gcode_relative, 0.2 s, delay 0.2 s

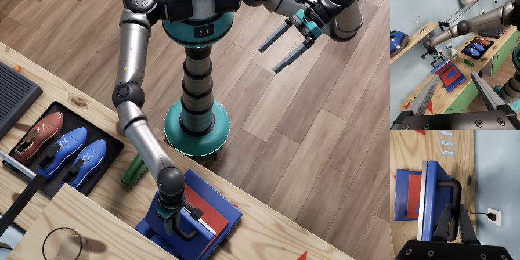R 642 -221 1175, 36 -11 -93, 56 -77 31, 18. L 304 125 1450, 28 -77 -57, -94 -11 -31, 80. Camera 804 -188 2329, -36 8 -93, 21 98 0

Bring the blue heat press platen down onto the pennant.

T1 G91 G1 X-4.5 Y6.0 Z-1.6 A0.0 B0.0 C0.0 S0.0
